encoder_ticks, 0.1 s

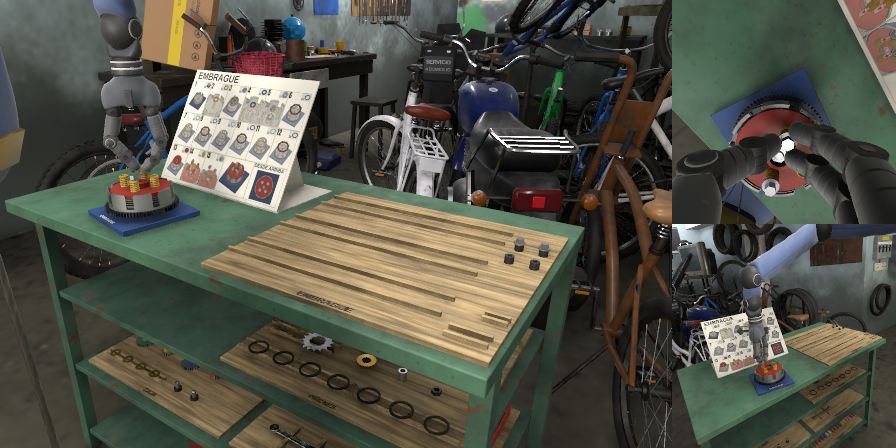R joints 96 0 -117 81 -64 9 -127, 772 164 112, 0 0 -100, 49 -87 0, 4, tips 0 -14 176, 15 14 178, -15 12 178. Torso joints 784. Base. Camera -170 -511 403, 90 24 -37, 25 -97 0
3137,2049,719,2974,1316,2151,603,4,0,-14,176,15,14,178,-15,12,178,784,0,0,2048

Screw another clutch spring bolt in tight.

3120,2056,744,2971,1294,2128,746,0,0,-10,174,15,9,176,-15,7,176,784,0,0,2048
